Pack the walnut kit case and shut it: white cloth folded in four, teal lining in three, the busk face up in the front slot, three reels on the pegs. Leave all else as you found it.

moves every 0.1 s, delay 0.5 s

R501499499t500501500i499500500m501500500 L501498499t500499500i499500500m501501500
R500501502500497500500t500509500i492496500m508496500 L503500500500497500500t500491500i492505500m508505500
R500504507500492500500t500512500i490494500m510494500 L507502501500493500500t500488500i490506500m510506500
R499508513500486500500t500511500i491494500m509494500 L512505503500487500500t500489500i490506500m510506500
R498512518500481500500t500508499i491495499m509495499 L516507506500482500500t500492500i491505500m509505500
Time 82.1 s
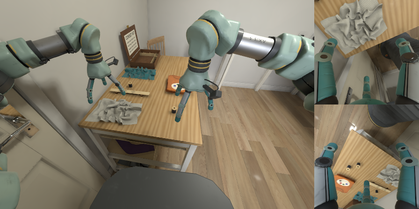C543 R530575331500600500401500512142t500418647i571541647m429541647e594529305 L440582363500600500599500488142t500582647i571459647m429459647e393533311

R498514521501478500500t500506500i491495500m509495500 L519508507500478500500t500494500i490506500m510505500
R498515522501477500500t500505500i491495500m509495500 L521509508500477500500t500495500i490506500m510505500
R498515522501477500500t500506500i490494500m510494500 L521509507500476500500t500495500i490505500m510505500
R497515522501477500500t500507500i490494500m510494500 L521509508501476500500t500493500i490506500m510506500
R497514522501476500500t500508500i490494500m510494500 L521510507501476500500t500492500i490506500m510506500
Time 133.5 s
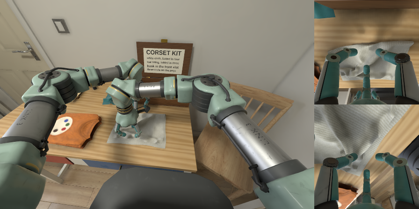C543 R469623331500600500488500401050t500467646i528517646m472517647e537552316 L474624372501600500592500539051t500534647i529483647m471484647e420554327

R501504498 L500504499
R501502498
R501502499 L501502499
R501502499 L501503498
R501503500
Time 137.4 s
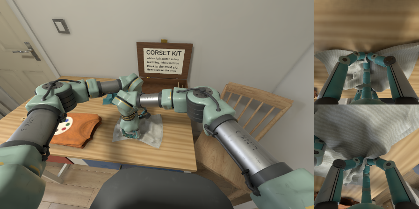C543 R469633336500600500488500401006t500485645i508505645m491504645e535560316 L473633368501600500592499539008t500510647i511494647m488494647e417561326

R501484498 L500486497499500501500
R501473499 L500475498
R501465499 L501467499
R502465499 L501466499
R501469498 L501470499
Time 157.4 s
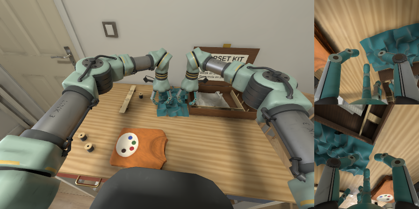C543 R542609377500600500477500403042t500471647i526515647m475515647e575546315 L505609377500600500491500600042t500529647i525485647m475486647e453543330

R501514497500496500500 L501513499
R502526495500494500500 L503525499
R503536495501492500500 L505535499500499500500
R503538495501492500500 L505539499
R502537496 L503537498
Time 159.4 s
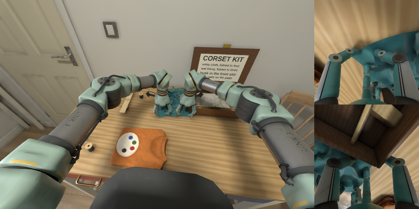C543 R543633377500600500487500401042t500471647i526515647m475515646e576561315 L507633378500600500490500600041t500529647i525486647m475486647e457559330

Rm499499501
Rt500499500
Lm499499501
Rt500505500i496497500m504497500 L499503498t500495500i497502501m503502501
hold
Rt500505500m504497500 Lt500495500i496502500m504502500
R500502498t500505500i496498500m504498500 Lt500495500i496503500m504502500
Rt500505500i496498500m504498500 Lt500495500i496503500m504502500
Rt500505500m504498500 Lt500495500m504502500
R500503498t500505500i497498500m503498500 L499502498t500495500i496502500m503502500
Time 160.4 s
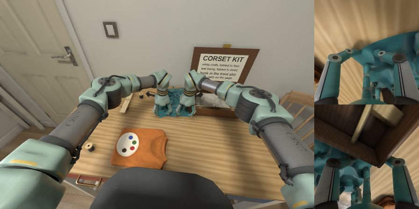C543 R543633377500600500487500401038t500473647i523514646m477514646e576561315 L507633378500600500490500600039t500527647i524486646m476486646e457559330

Rt500505500i497498500m503498500 Lt500495500i496502500m503502500
Rt500504500i497498500m503498500 Lt500495500m503502500
Rt500504501i497498501m503498501 Lt500496500i497502500
Rt500504501i497498501m503498501 L500503497t500496501i497502501m503502501
Rt500504500i497498500m503498500 Lt500496501i497502501m503502501
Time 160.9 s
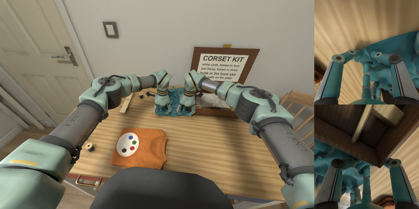C543 R543633377500600501487501401024t500481646i518511646m483510646e576561315 L507633378500600500490500600025t500519646i519489646m482489646e457559330

Rt500505500i496498500m504497500 Lt500496500i497502500
R501503498t500505500i496498500m504497500 L499503498t500495500i496502500m504502500
Rt500505500i496498500m504498500 Lt500494500i495503500m505502500
Rt500505500i496498500m505498500 Lm501500500
Rt500501500i495497500m505497500 Lt500496498i495503498m505503498
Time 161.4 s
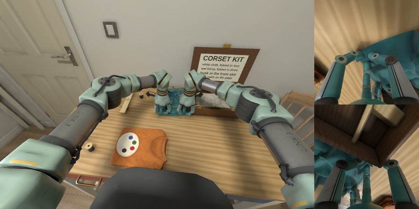C543 R543633377500600501487501401013t500488647i514508647m487508647e576561315 L507633378500600500490500600014t500512647i514492646m485491646e457559330

Rm501499499 L499504498t500488494i486509492m514508493
R501503498t500504498i497498498m504498498 L499503498t500483490i480513486m521513487
Rt500511495i490494494m511494494 Lt500481489i478514485m523514485
Rt500516491i483490488m519489488
Rt500519489i479487485m522487485
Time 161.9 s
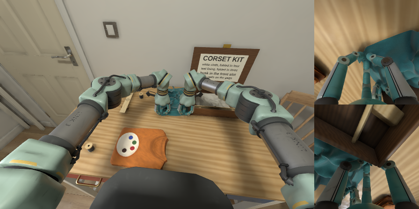C543 R543633377500600501488501401006t500492648i511506647m489506648e576561315 L507633378500600501490499600009t500508648i512492648m486492648e457559330

L500503497m522511486
hold
hold
R500497497 L499497497
R500491497 L499491497
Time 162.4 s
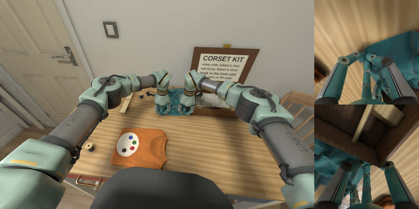C543 R543633377500600500487500401003t500493647i509506647m491506647e576561315 L507633378500600500490500600004t500507647i508492646m489495646e458559330

R500484498 L499484498500501500500
R500478498501499500500 L500478498501502500500
R500473497503499499500 L499473498503504500500
R500469496505498499500 L498469498504506500500
R501462496506499499500 L498462499506506500500
R501455497506499499500 L498455499507506500500
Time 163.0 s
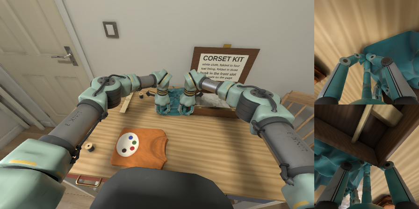C543 R543632376500600500487500401002t500494647i508506647m491506647e577560314 L507632377500600500490500600003t500507647i505493645m489495646e456557330

R501448497507500499500 L498449499507505500500
R500445496508500499500 L498445499508504500500
R501441495510500499500 L497441499510505500500
R501438495511500499500 L498437499512507500500
R502434496513500499500 L497434499513508500500
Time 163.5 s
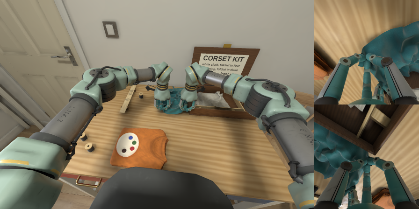C543 R543620376501600506489506401002t500494647i508506647m491506647e582551313 L507619378500600505497495600003t500507647i505493645m488495646e452548330

R501433496513499499500 L497433498513507499500
R501432496514500498500 L497433498514505499500
R501432496514500498500 L498432498514503499500
R501432496514501498500 L498432499515502499500
R501433498514501499500 L498433500515501498500
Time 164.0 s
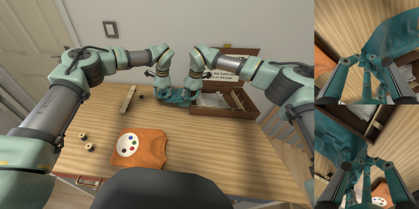C543 R544595375503598520489520403002t500494647i508506647m491506647e589536309 L506595378501598520505480598003t500507647i505493645m488495646e445531328

R500437505515501498500 L497437506515501498500
R499442513516501498500 L497442513516500498500
R497451522516500498500 L496451522516500499500
R497458528515499499500 L496458527515499499500
R496464531515499499500 L496464530515499499500
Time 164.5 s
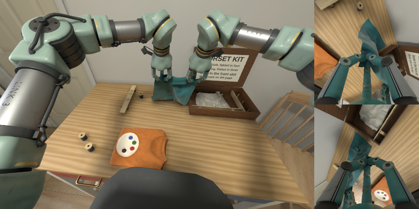C543 R545567374505592539490540409002t500494647i508506647m492506647e593520302 L506566379504592540511460591002t500507647i505493645m488495646e440514322

R497466532515499498500 L496466532515499498500
R496470536515499498500 L495470536515500498500
R496474540515500498500 L494474540515500498500
R495484543513500499500 L494484542513499499500
R495492542512499499500 L495492541511499499500
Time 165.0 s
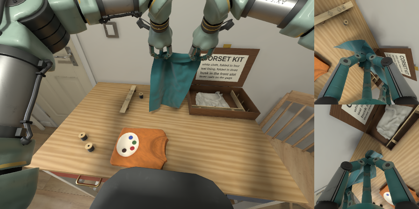C543 R544544383507581559491559420002t500494647i508507647m492506647e589512301 L504544388506580559510441580002t500507647i505493645m488496646e440507318

R496497539510499499500 L496497537509499499500i485513488
R497498534509499499500 L496498533509499499500
R497497529508500499500 L497498528508500499500
R497498524507500499500 L497498524507500499500
R497498518 L497498518505500500500
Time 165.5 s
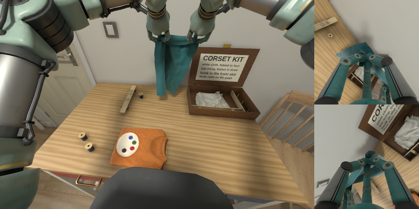C543 R543533401508567574493574433002t500494647i508507647m492506647e580514305 L503533405508567574507425566002t500507647i504493645m488496646e444509320

R498499512503499500500 L498498512
L499499505502500500500
R500499501
R500498498501500500500
hold
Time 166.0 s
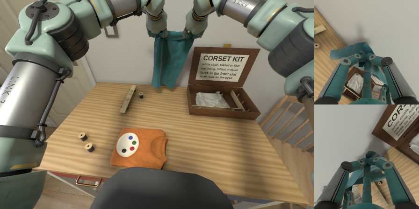C543 R542533416509558581495582442002t500494647i508507647m492506647e571518309 L501533420508558581506418557002t500507647i504493645m488496646e448514322

hold
hold
B500495500
B500486500
B500474500
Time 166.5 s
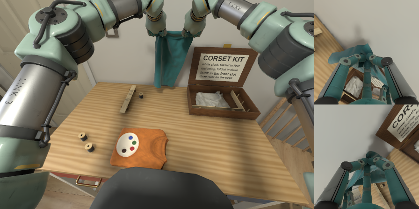C543 R541533418508557582495582444002t500494647i508507647m492506647e570519310 L501533421508556582506417556002t500507647i504493645m488496646e449515322

B500463500
B500452500
B499444500
B499438500
L499498498 B499435500
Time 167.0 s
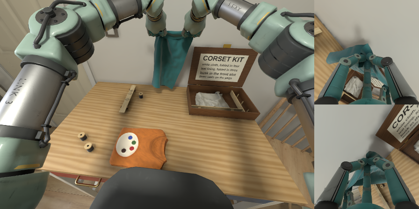C543 R542533417508557582496582444002t500494647i508507647m492506647e572519309 L502533421508556582505417556002t500507647i504493645m488496646e451515322

B500433500
B500433499
B500434499
B500438499
B500445500
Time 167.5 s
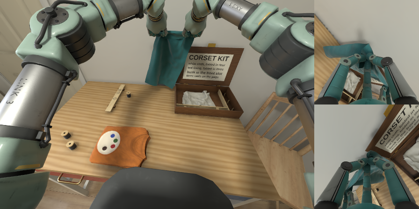C543 R542533418508557582495582444002t500494647i508507647m492506647e574519309 L501533421508556582506417556002t500507647i504493645m488496646e452515322

R498498498 B499453500
B499463500
B500474500
B500486500
hold
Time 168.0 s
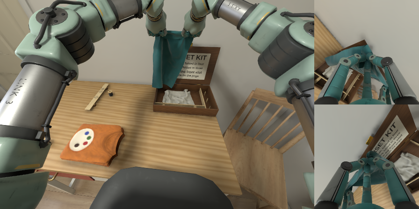C543 R541533418508557582495582444002t500494647i508507647m492506647e572519310 L501533421508556582506417556002t500507647i504493645m488496646e451515322

hold
hold
hold
hold
hold
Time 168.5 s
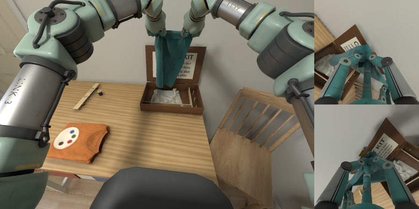C543 R541533418508557582495582444002t500494647i508507647m492506647e568519310 L500533422507556582506417556002t500507647i504493645m488496646e447515323

hold
hold
hold
hold
hold
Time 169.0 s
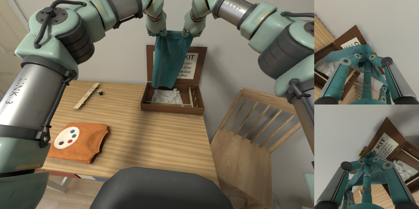C543 R541533418508557582495582444002t500494647i508507647m492506647e570519310 L501533421508556582506417556002t500507647i504493645m488496646e449515322

hold
hold
hold
hold
hold
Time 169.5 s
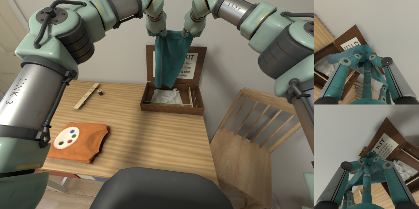C543 R541533418508557582495582444002t500494647i508507647m492506647e570519310 L501533421508556582506417556002t500507647i504493645m488496646e449515322

hold
hold
hold
hold
hold
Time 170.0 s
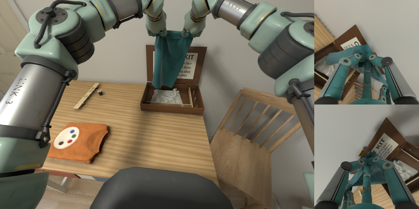C543 R541533418508557582495582444002t500494647i508507647m492506647e570519310 L501533421508556582506417556002t500507647i504493645m488496646e449515322

hold
hold
hold
hold
hold
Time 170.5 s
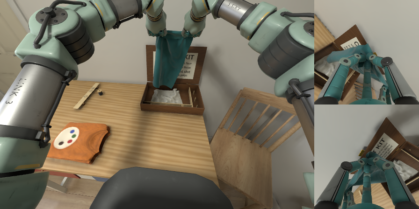C543 R541533418508557582495582444002t500494647i508507647m492506647e570519310 L501533421508556582506417556002t500507647i504493645m488496646e449515322

hold
hold
hold
hold
hold
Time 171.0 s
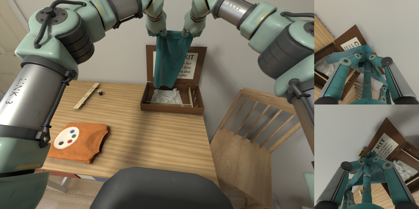C543 R541533418508557582495582444002t500494647i508507647m492506647e570519310 L501533421508556582506417556002t500507647i504493645m488496646e449515322

hold
hold
hold
hold
hold
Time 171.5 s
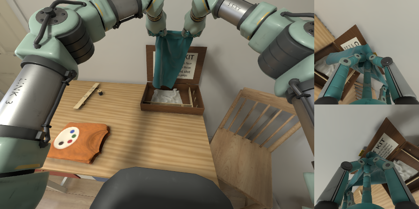C543 R541533418508557582495582444002t500494647i508507647m492506647e570519310 L501533421508556582506417556002t500507647i504493645m488496646e449515322

hold
hold
hold
hold
hold
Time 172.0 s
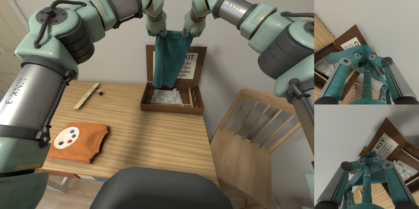C543 R541533418508557582495582444002t500494647i508507647m492506647e570519310 L501533421508556582506417556002t500507647i504493645m488496646e449515322

hold
hold
hold
hold
hold
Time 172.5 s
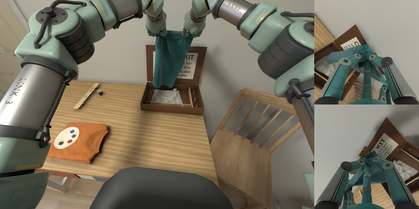C543 R541533418508557582495582444002t500494647i508507647m492506647e570519310 L501533421508556582506417556002t500507647i504493645m488496646e449515322

hold
L500500498
L500502498
R500498498 L500504498
L500504498
L500504498
R500497498 L501504498
L501506498
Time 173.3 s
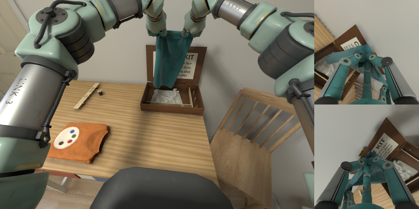C543 R541533418508557582495582444002t500494647i508507647m492506647e570519310 L501533421508556582506417556002t500507647i504493645m488496646e449515322

R500497498 L501507498
R500498498501500500500 L500507499
L500506499
R500498498 L500505498
R500498498 L500504498
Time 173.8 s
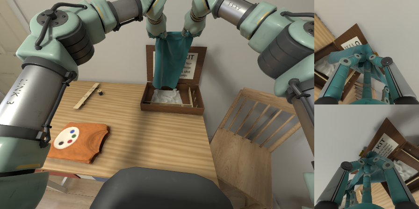C543 R542532418508557582495582444002t500494647i508507647m492506647e570519310 L502535421508556582506417556002t500507647i504493645m488496646e449516323

L500503498501500499500
L500503498
hold
L499500498500500500500
R500498498
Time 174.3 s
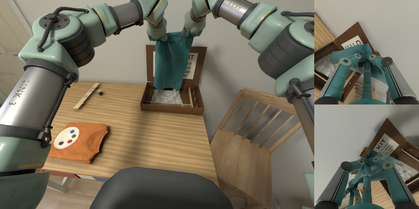C543 R541532418508556582495583444002t500494647i508507647m492506647e570519310 L502539422508556582506417556002t500507647i504493645m488496646e448518324

L500499498
hold
hold
hold
hold
hold
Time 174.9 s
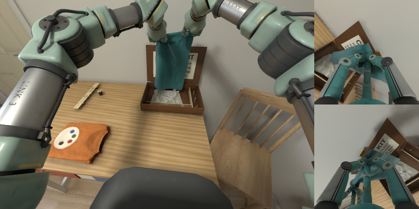C543 R541532418508556582495583444002t500494647i508507647m492506647e570519310 L502540422508556583505417556002t500507647i504493645m488496646e447518324

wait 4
R501510497 L500509498
R502522496499500500500 L500520497499500500500
R504534495498500500500 L500533495498500500500
R504538492497500501500 L501537493497500500500
R502538485494500501500 L500537485494500501500
R500534477491500501500 L498534477491500501500
R498530470488500501500 L496530470488500501500
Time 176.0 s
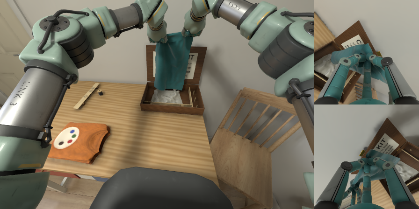C543 R542535418508556582495583444002t500494647i508507647m492506647e571520310 L502542422508556582505417556002t500507647i504493645m488496646e447520324

R497528467487500501500 L496528467487500501500
R496528466486500501500 L496527467486500501500
R496528467486500501500 L497528468486500502500
R497529468486500501500 L497529468486500501500
R497529472487500502500 L497530471488500501500
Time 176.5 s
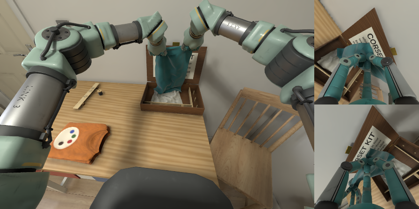C543 R542551411507564577494577436002t500494647i508507647m492506647e579525309 L502558415507564577506423563002t500507647i504493645m488496646e441524325

R499532485 L497531485492500501500
R499533501 L499533501
R500534516501500500500 L500534517501500500500
R501533526504500499500 L502533525504500499500
R502532529506500499500 L502531529506500499500
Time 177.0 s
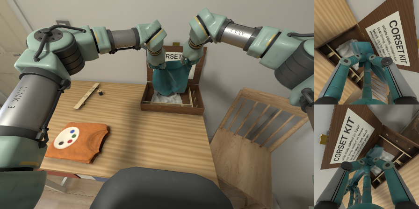C543 R541565397506579561493562422002t500494647i508507647m492506647e584526308 L500573401506578562507438578002t500507647i504493645m488496646e437525326

R502530529506500499500 L502530529506500499500
R502529528507500499500 L502529529507500500500
R502529529507500499500 L502530529507500500500
R502530529507500500500 L502530529507500500500
R503530530506500500500 L502530529506500499500
